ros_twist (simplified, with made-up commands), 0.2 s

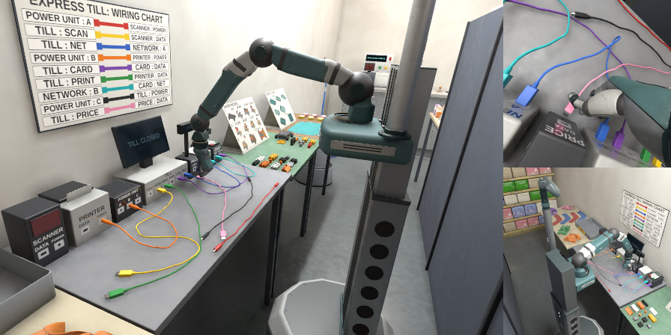R 647 6 831, 57 -19 -80, -76 25 -60, 0, tips 54 54 113, 20 45 119, 5 37 70. Base. Camera 107 1126 1343, 24 -90 -36, -96 -28 5

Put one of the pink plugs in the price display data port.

twist: {linear: {x: 0.020, y: -0.016, z: -0.068}, angular: {x: 0.00, y: 0.00, z: 0.00}}
gripper: {position: 0.000}
thumb: {thumb_x: 0.000, thumb_y: 0.000, thumb_z: 0.000}
index: {index_x: 0.000, index_y: 0.000, index_z: 0.000}
middle: {middle_x: 0.000, middle_y: 0.000, middle_z: 0.000}
cmd_vel: {linear: {x: 0.000, y: 0.000}, angular: {z: 0.00}}
